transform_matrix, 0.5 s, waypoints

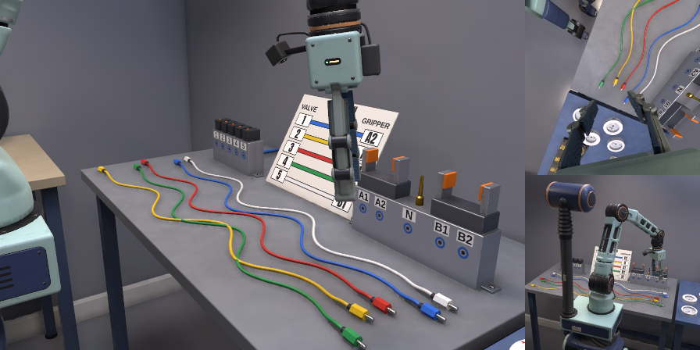R 445 -239 220, 9 -10 -99, 74 67 0, 68. Base. Camera 14 -695 422, 52 80 -31, 84 -55 0
matrix: -0.668 0.739 0.086 0.445 0.733 0.673 -0.100 -0.239 -0.132 -0.003 -0.991 0.220; gripper: 0.068
base: 0.000 0.000 0.000

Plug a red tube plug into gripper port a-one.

matrix: -0.354 0.933 0.066 0.488 0.914 0.360 -0.186 -0.243 -0.197 -0.005 -0.980 0.169; gripper: 0.043
